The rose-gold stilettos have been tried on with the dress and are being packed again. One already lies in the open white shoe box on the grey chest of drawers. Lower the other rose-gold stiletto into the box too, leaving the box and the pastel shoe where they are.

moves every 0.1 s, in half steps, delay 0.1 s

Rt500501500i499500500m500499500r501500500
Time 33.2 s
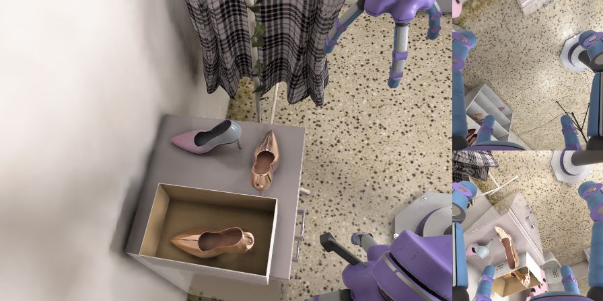C562 R562670399500600500507500400195t500390679i609500679m500609679r391500679 L540690269500600500493500600195t500610679i610500679m500390679r390500679

R496510489495502499500t500512500i488500500m500488500r512500500
R489524472487504498500
R482538453477506497500t500510499i489500499m500490499r510500499
R479550434470510496500t500506499i490500499m500490499r510500499
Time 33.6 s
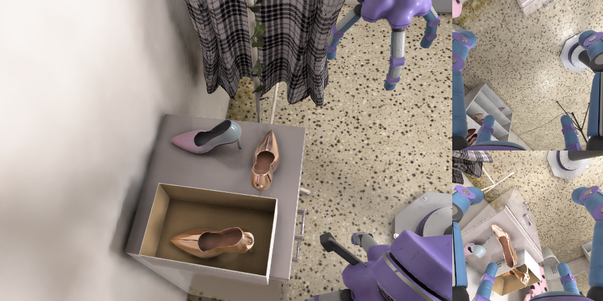C562 R560674395501600494505494400176t500402679i598500679m500598679r402500679 L540690269500600500493500600195t500610679i610500679m500390679r390500679

R475558424465512495500t500505500i489500500m500489500r511500500
R472562419462512494500t500505500i488500500m500488500r512500500
R472562419462512494500t500507500i487500500m500487500r513500500
R474562423462512494500t500508500i488500500m500488500r512500500
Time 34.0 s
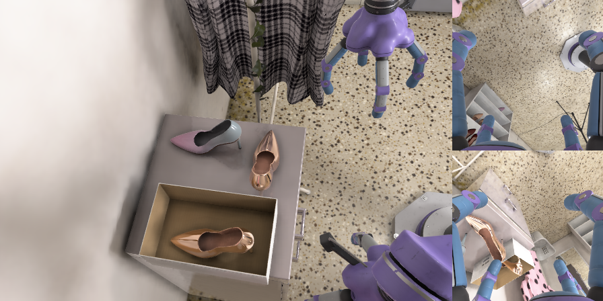C562 R555686379504595470496470405155t500409679i584500679m500584679r416500679 L540690270500600500493500600195t500610679i610500679m500390679r390500679

R475560424461514497500t500509500i488500500m500488500r512500500
R475560427461514497500t500509500i488500500m500488500r512500500
R474558430461514497500t500509500i488500500m500488500r512500500
R476556433463514496500t500509500i488500500m500488500r512500500
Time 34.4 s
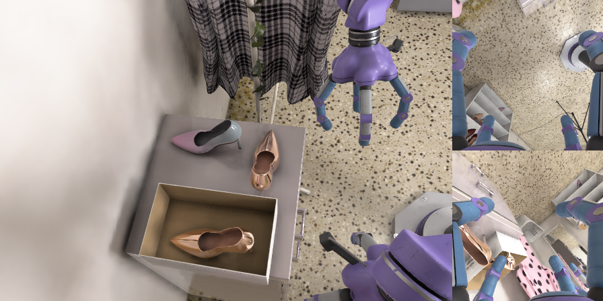C562 R550699363504584445486446417129t500421679i569500679m500569679r431500679 L540690270500600500493500600195t500610679i610500679m500390679r390500679

R477556439463514496500t500509500i488500500m500488500r512500500
R475556443463516496500t500511500i488500500m500488500r512500500
R475554448463516496500t500512500i488500500m500488500r512500500
R476552454465516495500t500512500i488500500m500488500r512500500
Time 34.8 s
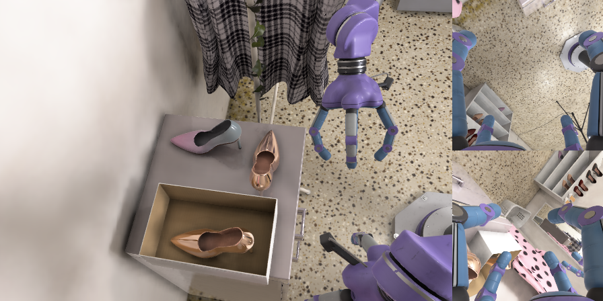C562 R546710350501566425476427436101t500434679i554500679m500555679r445500679 L540690269500600500493500600195t500610679i610500679m500390679r390500679

R480550461465516495500t500512500i494500500m500490500r510500500
R482546469465518495500t500512500i495500500m500495500r505500500
R484544477465520495500t500512500i496500500m500497500r503500500
R487540485465522495500t500502500i496500499m500496499r504500499
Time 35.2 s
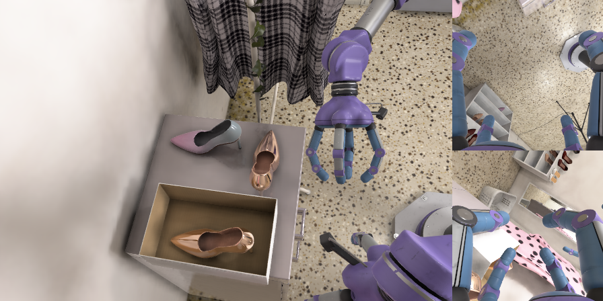C562 R542719342494545411466415459075t500450679i545500679m500544679r456500679 L540690270500600500493500600195t500610679i610500679m500390679r390500679

R488536491468522495500t500509497i482500494m500482494r518500494
R490532499469524495500t500503499i496500499m500496499r504500499
R495528503471526494500t500512496i487500495m500488495r512500495
R497522506473528493500t500500502i509500503m500509503r491500503
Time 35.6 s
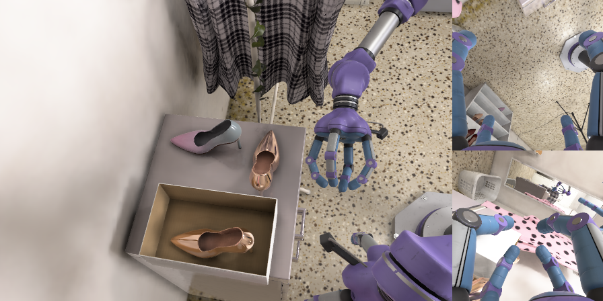C562 R539726340480524405457411487057t500457677i535500676m500534676r466500676 L540690269500600500493500600195t500610679i610500679m500390679r390500679

R498514508477528492500m500509503r491500503
R497510511481528490500
R497506511484526488500
R496500509487524489500
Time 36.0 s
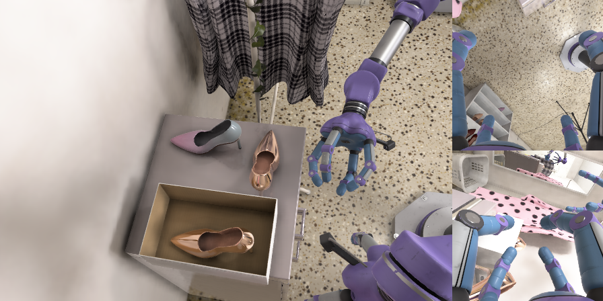C562 R538728342462511408451413510064t500458679i542500678m500541678r459500678 L540690270500600500493500600195t500610679i610500679m500390679r390500679

R494496506491522489500
R491494505495522487500
R490492503498520485500
R487490501499518482500
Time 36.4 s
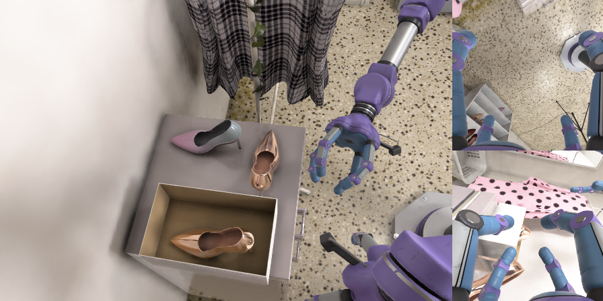C562 R535727344449510415446419523065t500457679i542500679m500542679r458500679 L540690269500600500493500600195t500610679i610500679m500390679r390500679

R485488497500516484500
R481488495503514482500
R480488493504512479500
R478488494505512476500
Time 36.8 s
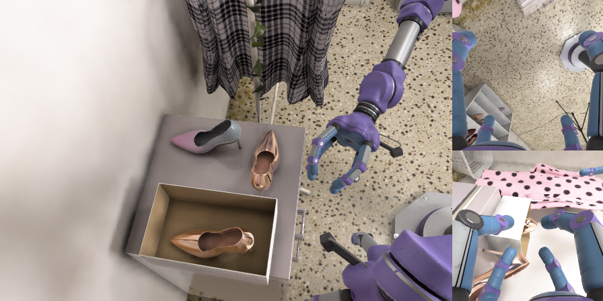C562 R532725343441518421439426528065t500457679i542500679m500542679r458500679 L540690270500600500493500600195t500610679i610500679m500390679r390500679

R476486495507510475500
R472484495509508476500
R468484497508506474500
R467482498509504472500
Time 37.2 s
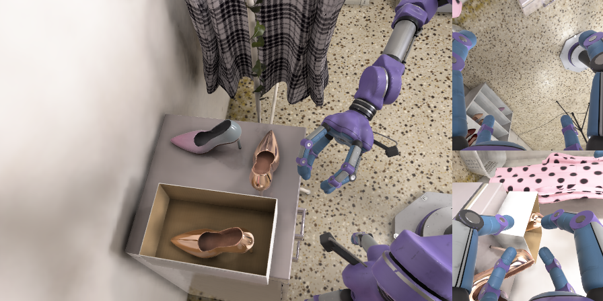C562 R526723342441533426429436529065t500457679i542500679m500542679r458500679 L540690270500600500493500600195t500610679i610500679m500390679r390500679

R464482502511502471500
R463482503510500469500
R460482507509498467500
R459482509511496466500
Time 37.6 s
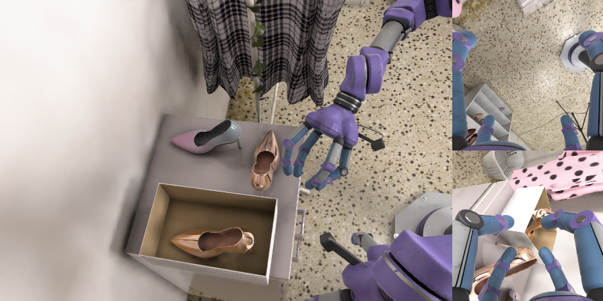C562 R519719343449550430416451525065t500457679i542500679m500542679r458500679 L540690270500600500493500600195t500610679i610500679m500390679r390500679

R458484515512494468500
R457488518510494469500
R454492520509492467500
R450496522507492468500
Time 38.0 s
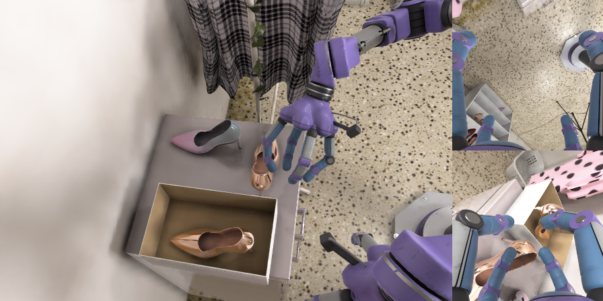C562 R510717346466565432406471518065t500457679i542500679m500542679r458500679 L540690270500600500493500600195t500610679i610500679m500390679r390500679

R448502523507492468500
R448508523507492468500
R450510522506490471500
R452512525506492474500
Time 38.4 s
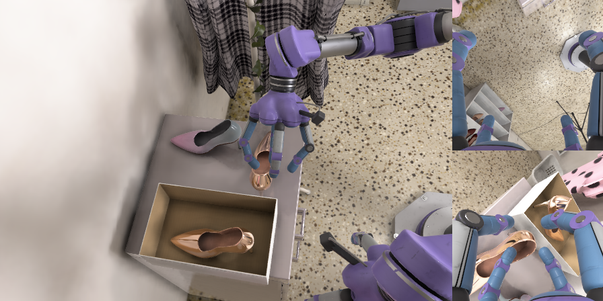C562 R500717351488573433401493510065t500457679i542500679m500542679r458500679 L540690270500600500493500600195t500610679i610500679m500390679r390500679

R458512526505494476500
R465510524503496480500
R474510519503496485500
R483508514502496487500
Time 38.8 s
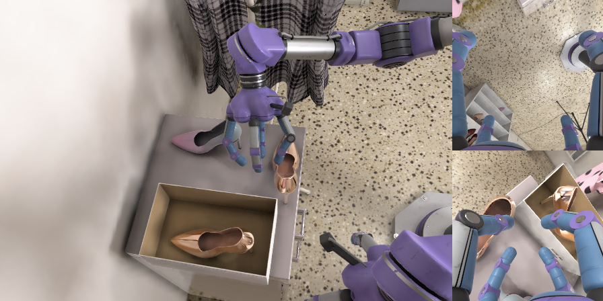C562 R493719356504575434400509504065t500457679i542500679m500542679r458500679 L540690269500600500493500600195t500610679i610500679m500390679r390500679

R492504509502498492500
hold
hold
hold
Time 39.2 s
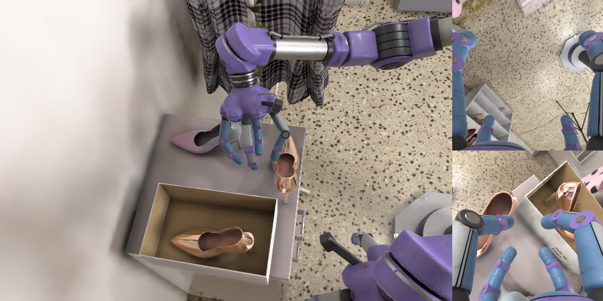C562 R492720358509575435401514503065t500457679i542500679m500542679r458500679 L540690270500600500493500600195t500610679i610500679m500390679r390500679

R520506491500496500500
R540510482500492500500
R553514477500490500500
R554516474500492500500
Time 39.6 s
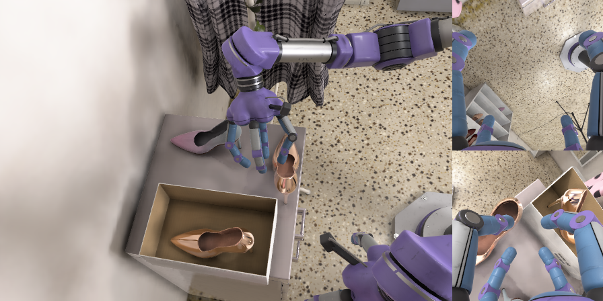C562 R497721355511575435401513499065t500457679i542500679m500542679r458500679 L540690269500600500493500600195t500610679i610500679m500390679r390500679

R546518476499492498500
R534518478499494498500
R520518479
R516518479
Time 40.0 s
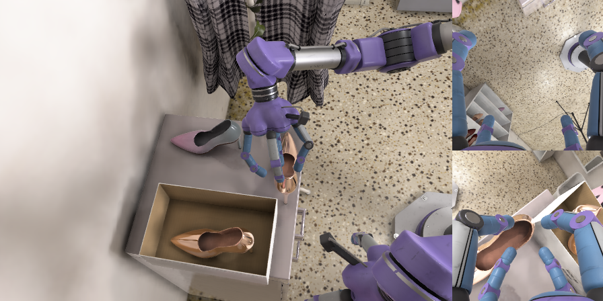C562 R506725351513575436401513495065t500457679i542500679m500542679r458500679 L540690269500600500493500600195t500610679i610500679m500390679r390500679

R512518481500498500500
R509520483
R506522483
R504520484
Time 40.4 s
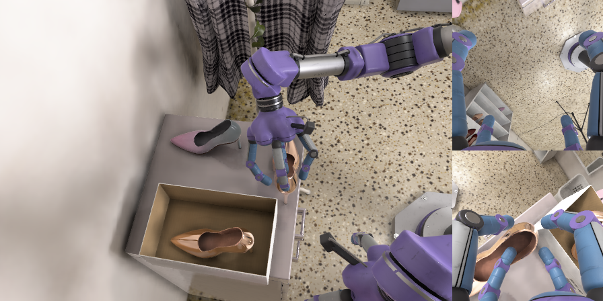C562 R508729347514575436401513494065t500457679i542500679m500542679r458500679 L540690270500600500493500600195t500610679i610500679m500390679r390500679

R501512490
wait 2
R500500500
Rt500505500i496500500m500496500r504500500
hold
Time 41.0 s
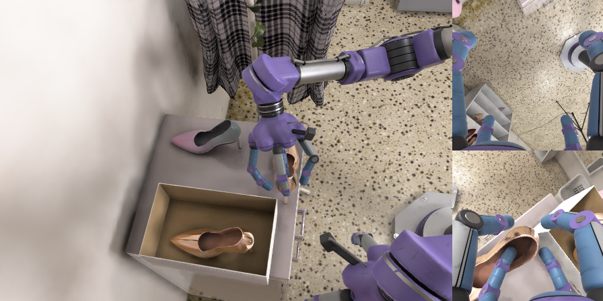C562 R509731345514575436401514494065t500457679i542500679m500542679r458500679 L540690270500600500493500600195t500610679i610500679m500390679r390500679

Rt500505500i496500500m500495500r505500500
Rt500505500i496500500m500495500r505500500
Rt500505500i496500500m500496500r504500500
Rt500505500i496500500m500495500r505500500
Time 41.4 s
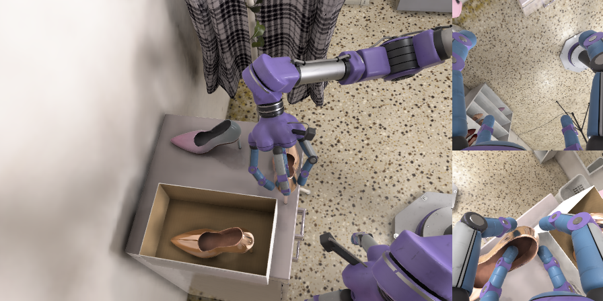C562 R509731345514575436401514494053t500464679i538500679m500537679r463500679 L540690270500600500493500600195t500610679i610500679m500390679r390500679

Rt500505500i495500500m500495500r505500500
Rt500505500i495500500m500495500r505500500
Rt500501500i495500500m500499500r505500500
Rt500500499i495500500r505500500
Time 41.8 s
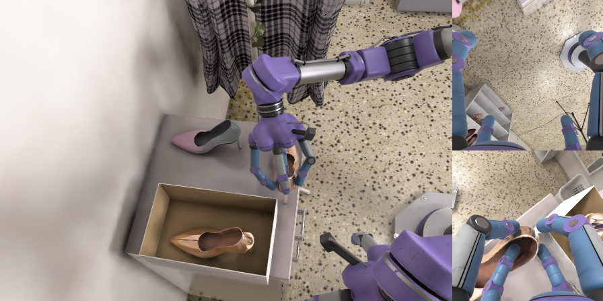C562 R509731345514575436401514494044t500469680i532500679m500533679r469500679 L540690269500600500493500600195t500610679i610500679m500390679r390500679

Ri495500500m500500499r505500500
Ri495500500r505500500
Ri495500500r505500500
Ri499500500r505500500
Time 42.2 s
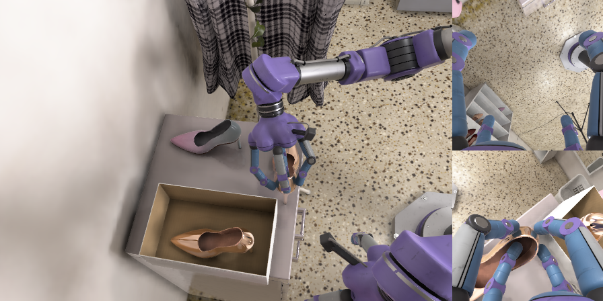C562 R509731345514575436401514494045t500468679i527500679m500533679r475500679 L540690269500600500493500600195t500610679i610500679m500390679r390500679

Rr505500500
Rr505500500
Rr506500500
Rr506500500
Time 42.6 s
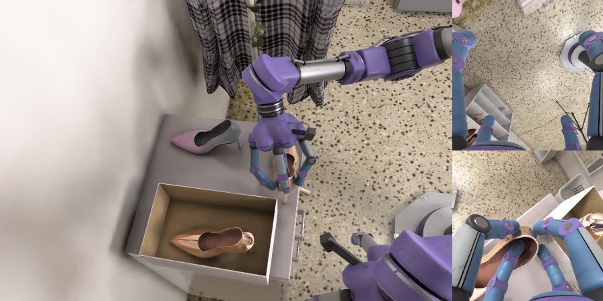C562 R509731345514575436401514494045t500468679i527500679m500533679r480500679 L540690269500600500493500600195t500610679i610500679m500390679r390500679

Rr506500499
Rr506500499
Rr506500500
Rr505500500
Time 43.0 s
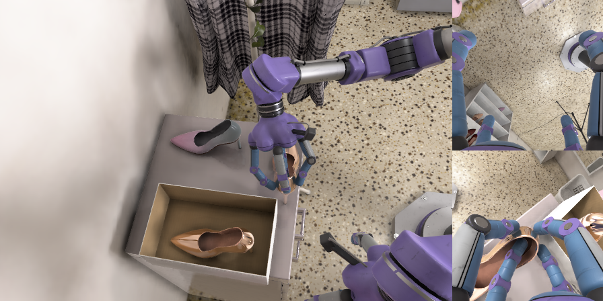C562 R509731345514575436401514494045t500468679i527500679m500533679r487500679 L540690269500600500493500600195t500610679i610500679m500390679r390500679

Rr505500500
Rt500509496i486500493m500488495r512500492
Rt500516492i476500487m500477489r521500484
Rt500517492i474500486m500476488r523500483
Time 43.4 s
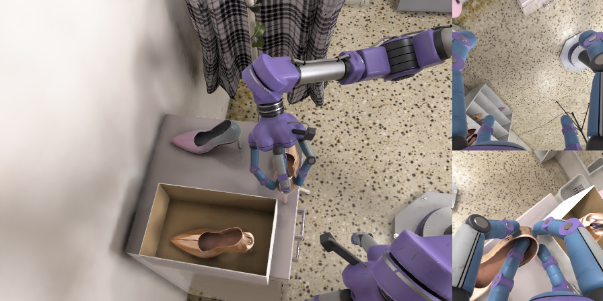C562 R509731345514575436401514494043t500469679i526500679m500532678r491500679 L540690270500600500493500600195t500610679i610500679m500390679r390500679

Ri476500487m500478489r523499484
hold
hold
R501482497502500499500
R499464498
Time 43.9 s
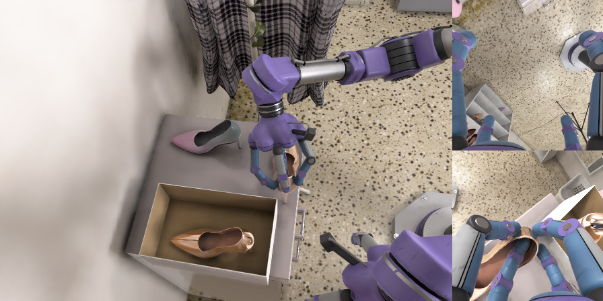C562 R509731345514576436401514494040t500471678i524500678m500531678r491501678 L540690270500600500493500600195t500610679i610500679m500390679r390500679

R491448517506506499500t500516492i476500486m500476488r525498482
R479444540512516498500t500515493i479500489m501478489r523498484
R460436548514526497500t500517491i477501488m501475487r527498480
R445436541512532498500t500519490i475501486m501472485r530499477
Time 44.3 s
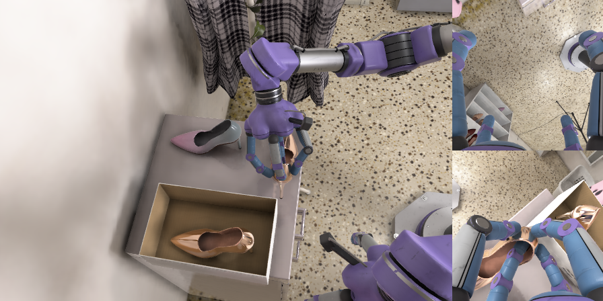C562 R505721350510579440401515503039t500472678i522499676m499530678r491500679 L540690270500600500493500600195t500610679i610500679m500390679r390500679

R434436526512536500500t500521488i472502483m501469482r533499473
R432440514512538500500
R430440503509540500500i472502484
R430442498507540501500
